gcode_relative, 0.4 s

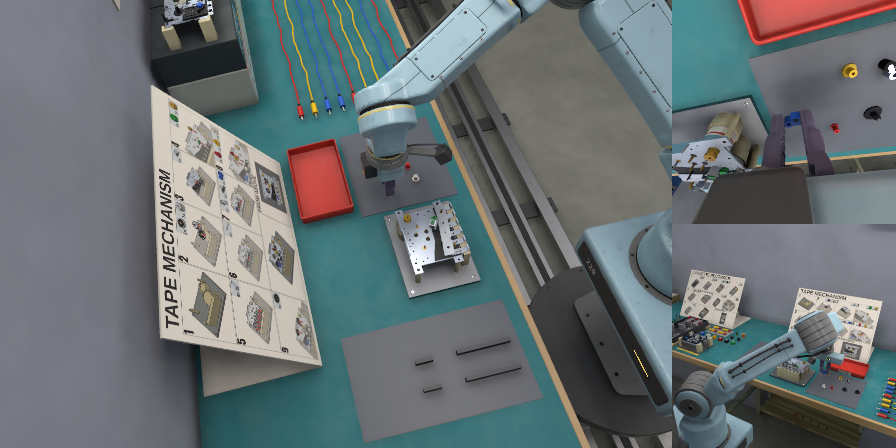R 513 -233 43, 0 2 -100, 1 -100 -2, 17. Camera 622 276 791, 0 -52 -85, -97 19 -12

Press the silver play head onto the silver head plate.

G91 G1 X1.6 Y-2.8 Z-17.1 A0.0 B0.0 C0.0 S7.1
